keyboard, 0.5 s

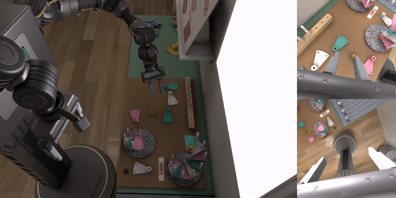R -210 564 279, 0 100 0, -29 0 -96, 110. L 38 989 723, 22 82 -52, -92 0 -40, 36. Base. Camera 1140, -1 82 57, 100 1 0

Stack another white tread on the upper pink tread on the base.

L> d63 f60 w75 k11 e4 l4
